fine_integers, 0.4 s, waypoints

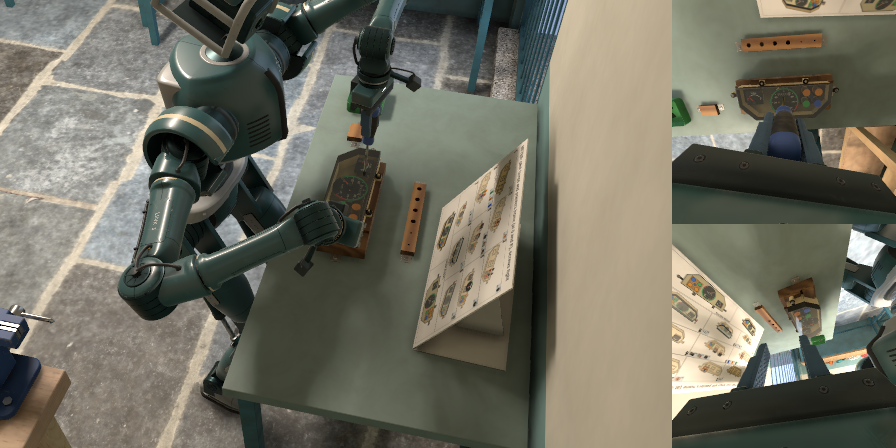R 383 -230 251, 0 67 -74, -100 1 0, 42. L 338 57 269, 1 0 -100, -14 -99 0, 29. Base. Camera 668 -1096 1256, -22 64 -74, 93 35 3
38336,-23004,25149,-17810,18027,6928,4239,33825,5741,26860,31326,-2146,94,2905,0,0,0

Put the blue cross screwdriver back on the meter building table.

38115,-21912,25423,-17901,18034,6906,4239,35421,-2564,26352,30698,-346,-1,0,31,16,2
